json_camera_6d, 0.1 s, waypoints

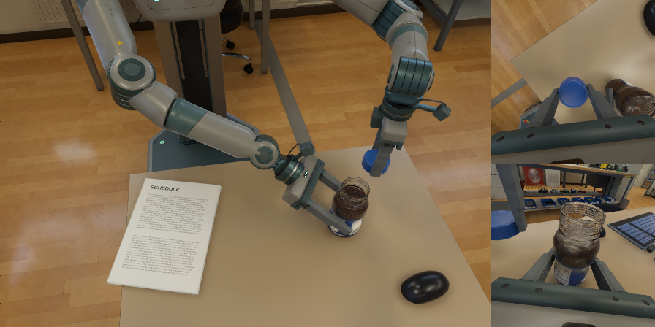R 250 122 892, 81 58 12, -42 71 -57, 76. L 326 -7 931, 2 63 78, -25 75 -61, 64. Camera 830, -2 -63 -78
{"right": {"position": [0.250, 0.122, 0.892], "rotation": [0.414, -0.404, -0.816, -0.425, 0.707, -0.566], "gripper": 0.076}, "left": {"position": [0.326, -0.007, 0.931], "rotation": [0.969, 0.183, -0.168, -0.248, 0.754, -0.608], "gripper": 0.064}}

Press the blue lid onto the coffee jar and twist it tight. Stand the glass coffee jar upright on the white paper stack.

{"right": {"position": [0.249, 0.123, 0.892], "rotation": [0.413, -0.405, -0.816, -0.425, 0.707, -0.566], "gripper": 0.066}, "left": {"position": [0.313, -0.012, 0.857], "rotation": [1.000, -0.017, -0.004, 0.011, 0.772, -0.635], "gripper": 0.054}}
